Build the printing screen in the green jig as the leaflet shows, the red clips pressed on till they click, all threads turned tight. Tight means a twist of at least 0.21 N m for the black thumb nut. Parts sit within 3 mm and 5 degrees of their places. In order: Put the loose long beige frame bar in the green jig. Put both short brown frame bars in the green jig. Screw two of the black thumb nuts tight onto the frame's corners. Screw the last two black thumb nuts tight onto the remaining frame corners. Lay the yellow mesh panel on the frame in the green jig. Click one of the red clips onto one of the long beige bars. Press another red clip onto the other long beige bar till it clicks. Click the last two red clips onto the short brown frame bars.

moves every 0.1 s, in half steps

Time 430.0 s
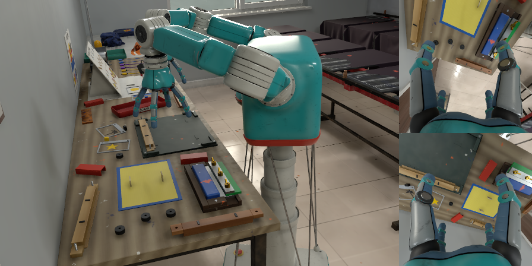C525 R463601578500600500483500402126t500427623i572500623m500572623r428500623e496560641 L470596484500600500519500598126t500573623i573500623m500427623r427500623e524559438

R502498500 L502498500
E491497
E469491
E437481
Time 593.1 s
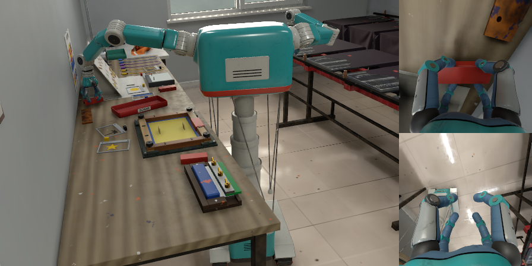C525 R633638818500600500569500428043t500472623i528500623m500528623r472500623e665604756 L347664735500600500475500403051t500532622i533500622m500467623r466500622e399575699

L535412460
L560410461
L587418474501504498500
L607440501501522498500
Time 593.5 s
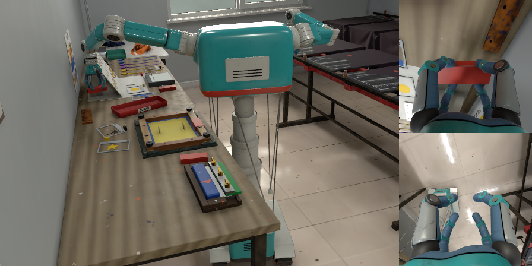C525 R633638818500600500569500428043t500472623i528500623m500528623r472500623e665604756 L360646728500600501474501404051t500532622i533500622m500467623r467500622e404567676

L621462526500542500500
L621478547498560499500
L619486559499572497500
L613492572499578497500
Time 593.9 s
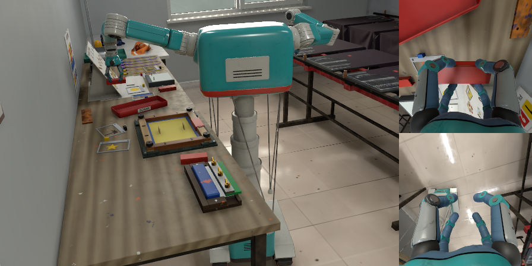C525 R633638818500600500569500428043t500472623i528500623m500528623r472500623e665604756 L385640737500600500437500422051t500532622i533500622m500467623r467500622e406564670

L608496581501578498500
L604498586501576498500
L603496588500578500500
L601496587500578500500
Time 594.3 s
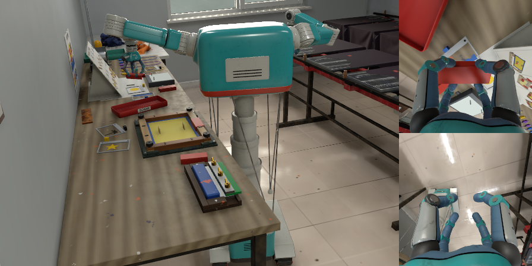C525 R633638818500600500569500428043t500472623i528500623m500528623r472500623e665604756 L405640752500600500407500463051t500532622i533500622m500467623r467500622e402566684

L602496585500576500500
L602498585500576500500
L601498587500576500500e509514615
L601496587501576498500
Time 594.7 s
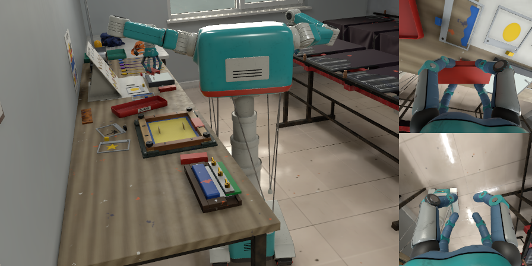C525 R633638818500600500569500428043t500472623i528500623m500528623r472500623e665604756 L430639773500600500404500528051t500532622i533500622m500467623r467500622e402569708

L601494587500578500500
L602496585500578500500
L602496585500576500500
L602496585500576500500
